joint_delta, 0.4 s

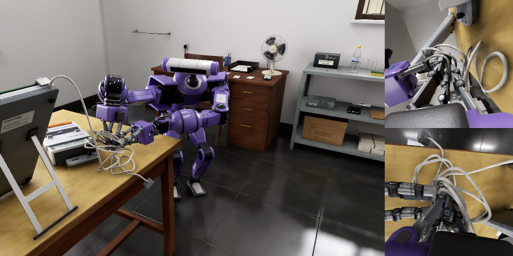R joints 127 82 -46 57 67 -107 -36, 769 -514 861, 20 -19 -96, 55 -79 27, 6. L joints 132 12 -73 65 -1 -26 -9, 739 -476 854, 56 -83 -2, 3 4 -100, 10. Torso joints 103. Camera 1815 -474 1376, -88 26 -40, 28 96 1

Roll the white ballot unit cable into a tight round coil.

R499495498477494502480502 L503503489495517490496495
